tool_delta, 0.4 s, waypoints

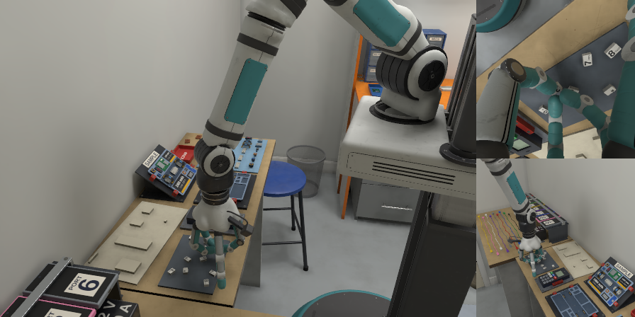R -51 604 668, -1 100 0, -98 -1 18, 9, tips 0 -12 133, 102 -33 138, 8 10 133, -8 10 133, -102 -33 138. Base. Camera 637, 0 47 88, 100 0 0

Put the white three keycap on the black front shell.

R475505487500500500491t500502498i500500500m498498498r502498498l501500500 B500500500
